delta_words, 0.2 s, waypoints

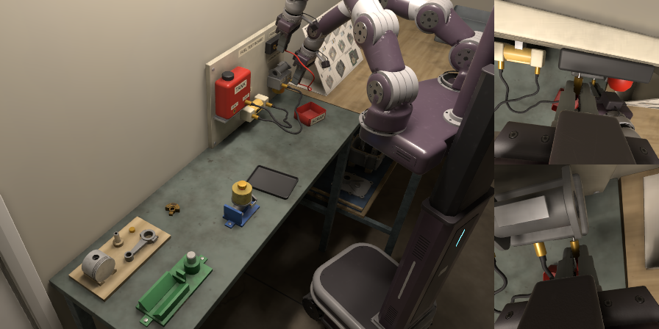R 221 849 1540, -25 97 6, 54 9 84, 11. L 148 689 1496, -16 97 20, 54 -8 84, 10. Base. Camera 959, 2 64 77, 100 -3 0

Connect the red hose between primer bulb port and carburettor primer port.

R left 20 up 2 away 15 cw 1 close 11 L left 21 up 3 away 13 tipaway 0 close 10 B500499500
